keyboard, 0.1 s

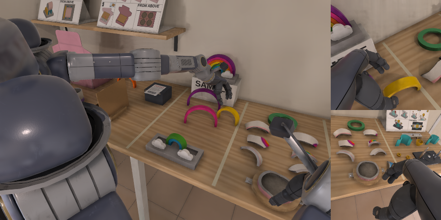R 249 364 242, -16 93 34, 91 0 41, 58, tips 15 10 124, 23 83 125, 6 83 125, -10 40 66, -22 39 59. L 277 464 800, 32 91 -28, -65 0 -76, 57, tips 15 -11 124, 24 -84 126, 7 -83 125, -10 -40 66, -21 -39 59. Base. Camera 576, 0 55 84, 100 1 0

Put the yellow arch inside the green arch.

R> x1
